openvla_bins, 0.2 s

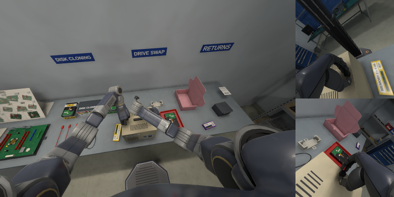R 36 140 756, 0 61 79, 94 -26 20, 21, tips 16 29 124, 25 64 125, 7 66 125, -11 43 56, -22 42 51. L -179 166 737, 0 61 79, -38 -73 57, 21, tips 19 -30 124, 24 -65 125, 7 -67 125, -10 -43 56, -22 -42 51. Base. Head -10 52. Camera 1679, 0 -61 -79

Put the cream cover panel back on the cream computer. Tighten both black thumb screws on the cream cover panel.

128 128 129 128 78 63 56 128 128 128 128 128 128 128 128 128 128 128 128 128 128 128 128 128 128 128 77 62 56 128 128 128 128 128 128 128 128 128 128 128 128 128 128 128 128 128 128 128 128
